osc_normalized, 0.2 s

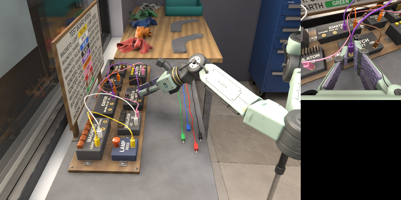R 768 -30 89, 78 -29 -55, -35 -94 0, 11. Base. Camera 697 854 594, 5 -85 -52, -100 -4 -2

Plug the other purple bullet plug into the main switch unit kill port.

[-0.001, 0.000, -0.022, 0.000, 0.000, 0.000, 1.00, 0.000, 0.000, 0.000]
